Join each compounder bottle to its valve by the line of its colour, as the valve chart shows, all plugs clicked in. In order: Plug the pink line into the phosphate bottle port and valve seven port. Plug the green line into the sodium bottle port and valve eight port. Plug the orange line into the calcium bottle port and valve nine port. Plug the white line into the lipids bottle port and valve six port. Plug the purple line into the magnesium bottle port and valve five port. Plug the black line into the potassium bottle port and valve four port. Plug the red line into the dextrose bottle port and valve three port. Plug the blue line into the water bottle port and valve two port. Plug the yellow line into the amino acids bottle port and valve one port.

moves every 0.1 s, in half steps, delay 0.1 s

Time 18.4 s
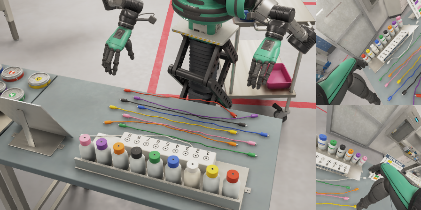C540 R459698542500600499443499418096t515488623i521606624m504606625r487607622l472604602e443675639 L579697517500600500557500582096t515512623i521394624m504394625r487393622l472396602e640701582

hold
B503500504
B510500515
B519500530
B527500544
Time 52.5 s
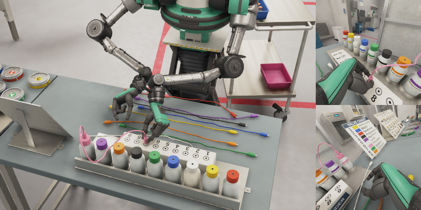C540 R452758534500550413400500500014t515527625i515567626m506544574r490540566l478539560e424714635 L479751497449575458436500577003t517466624i516442626m506455563r490457556l478458551e565724570

Lt500490497i502510497
L500504500t500488496i502512496
Lt500486496i502514495
Lt500484495i502516494
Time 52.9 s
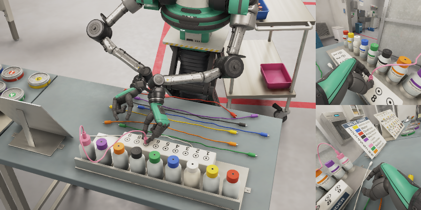C540 R452758534500550413400500500014t515527625i515567626m506544574r490540566l478539560e424714635 L479751497449575458436500577003t516466624i516442625m506455563r490457556l478458551e565725570

L502504499t501483494i503517493
L503502497
L501502497
L498502501
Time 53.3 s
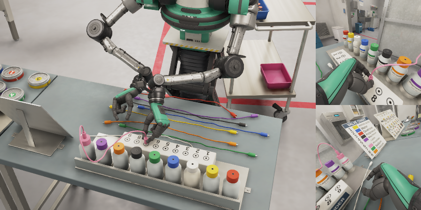C540 R452758534500550413400500500014t515527625i515567626m506544574r490540566l478539560e424714635 L479751497449575458436500577002t517466624i516442625m506455563r490457556l478458551e565725570

L497502503
L498502505
L501502504
L504504501
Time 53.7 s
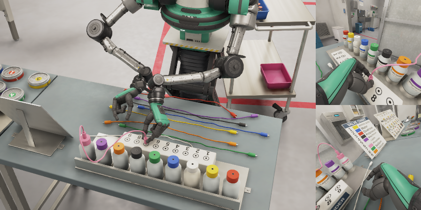C540 R452758534500550413400500500014t515527625i515567626m506544574r490540566l478539560e424714635 L478751497449575458436500577002t516466624i516442625m506455563r490457556l478458551e565725571

hold
L499506498
hold
Lt499484494
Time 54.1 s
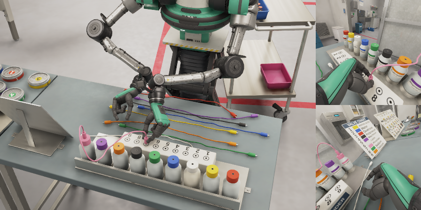C540 R452758534500550413400500500014t515527625i515567626m506544574r490540566l478539560e424714635 L479751497449575458436500577002t517466624i516442625m506455563r490457556l478458551e565725571

hold
hold
L500508500t501476490i505525489
L502512499t501474489i505527488
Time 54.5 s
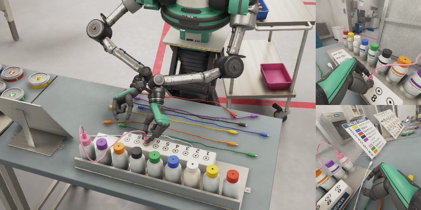C540 R452758534500550413400500500014t515527625i515567626m506544574r490540566l478539560e424714635 L479751497449575458436500577002t516466623i516442625m506455563r490457556l478458551e565725571

L502516499t501473488i505527487
L501520502502500499500i505528486
L501524502
L500526500t501474489
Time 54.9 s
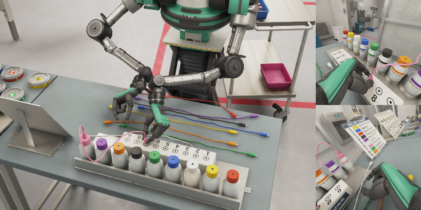C540 R453758534500549413400500500014t515527625i515567626m506544574r490540566l478539560e424714635 L479752497448574457436500577001t517465623i517442626m506455563r490457556l478458551e565725571

L500526500i504528486
hold
L500512500
L502506499
